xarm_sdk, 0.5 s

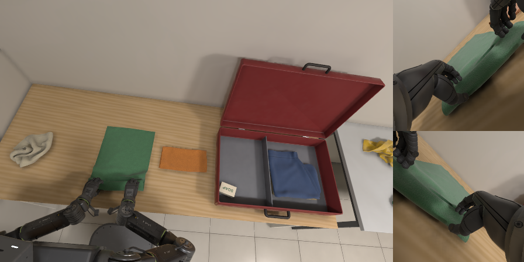R 386 -99 817, 31 3 -95, 95 9 31, 31, tips 13 18 104, 17 61 105, 4 62 105, -10 62 102, -23 64 92. L 374 61 817, 32 -3 -95, -94 9 -32, 32, tips 13 -17 104, 18 -61 105, 3 -62 105, -10 -63 102, -23 -64 92. Base. Camera 180 -328 1965, 45 -7 -89, 7 -99 12
right.set_servo_cartesian([385.9, -99.0, 817.0, 161.8, 0.1, 95.2])
right.set_gripper_position(331)
right.move_thumb(12.9, 17.6, 104.2)
right.move_index(17.2, 61.2, 105.0)
right.move_middle(3.8, 62.0, 105.1)
right.move_ring(-10.5, 62.2, 101.8)
right.move_little(-23.3, 63.9, 91.8)
left.set_servo_cartesian([373.9, 61.3, 816.8, -161.5, -0.1, -95.6])
left.set_gripper_position(336)
left.move_thumb(12.6, -17.1, 104.2)
left.move_index(17.6, -61.4, 105.2)
left.move_middle(3.4, -61.7, 105.1)
left.move_ring(-10.1, -62.7, 101.9)
left.move_little(-23.2, -63.8, 91.9)
base.move(0.0, 0.0, 0.0)

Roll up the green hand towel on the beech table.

right.set_servo_cartesian([387.6, -98.9, 802.4, 163.9, 0.2, 95.2])
right.set_gripper_position(334)
right.move_thumb(12.9, 17.3, 104.1)
right.move_index(17.2, 61.4, 105.0)
right.move_middle(3.8, 62.2, 105.1)
right.move_ring(-10.5, 62.7, 101.8)
right.move_little(-23.2, 63.7, 91.9)
left.set_servo_cartesian([373.9, 60.7, 801.7, -163.8, -0.3, -95.7])
left.set_gripper_position(340)
left.move_thumb(12.9, -16.7, 104.2)
left.move_index(17.6, -61.5, 105.1)
left.move_middle(3.4, -61.4, 105.1)
left.move_ring(-10.1, -62.5, 101.9)
left.move_little(-23.2, -63.7, 91.9)
base.move(-0.1, 0.0, 0.0)
